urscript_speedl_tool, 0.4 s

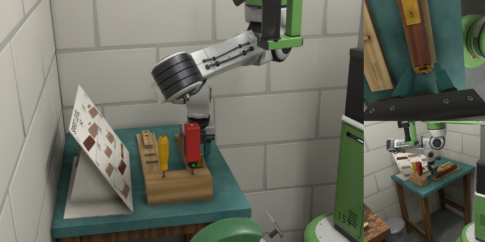R 34 686 1496, -2 99 15, 99 0 15, 44. Base. Camera 1549, -1 35 94, 100 3 0

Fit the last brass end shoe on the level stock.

speedl(in_tool([0.037, -0.028, -0.066, 0.13, 0.06, -0.01]), a=5)
rq_move(126)
set_base([0.000, 0.000, 0.000])
